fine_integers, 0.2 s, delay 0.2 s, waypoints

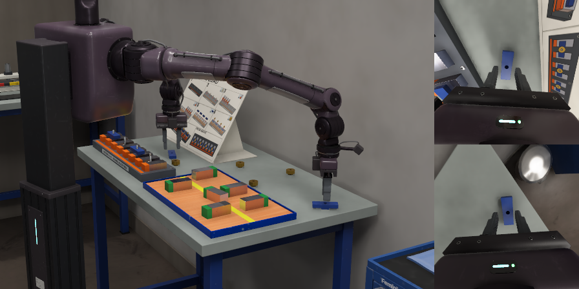R 446 -615 28, 0 0 -100, -78 -63 -1, 37. L 474 95 28, -1 0 -100, 79 -61 0, 37. Base. Camera -1169 -1711 744, 69 66 -28, 69 -72 0
44560,-61485,2806,-28286,13556,-42,3672,47405,9452,2831,-28151,-13884,69,3672,0,0,0

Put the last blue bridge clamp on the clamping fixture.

44179,-61503,1357,-28288,13554,-32,3672,47418,9482,1455,-28152,-13881,69,3672,22,-5,-1
